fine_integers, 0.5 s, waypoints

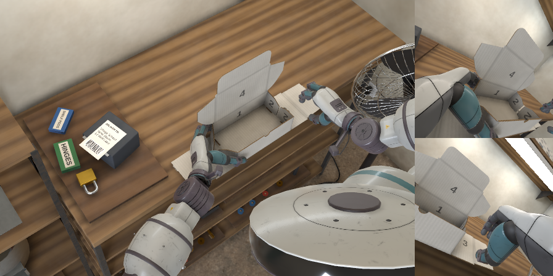R 443 -587 941, 51 -17 -84, 82 -18 54, 41, tips 21 27 153, 30 88 154, 6 88 155. L 534 -328 899, -8 -91 -41, -99 11 -4, 119, tips 21 15 150, 30 -131 149, 6 -129 154. Base. Camera 26 310 2158, 37 -40 -84, -68 -74 5
44296,-58723,94070,20658,16366,4267,4067,2136,2722,15340,2976,8829,15433,588,8829,15461,53421,-32848,89895,14030,-16099,9548,11900,2100,1496,14976,3017,-13120,14944,626,-12872,15427,0,0,0

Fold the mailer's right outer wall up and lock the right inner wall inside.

43749,-60551,92079,19978,15395,4412,5194,2136,2161,15340,2976,9429,15433,588,9429,15461,53434,-32890,89809,14051,-16057,9482,10930,1954,795,15085,3022,-12904,14975,576,-11339,15541,-11,9,2
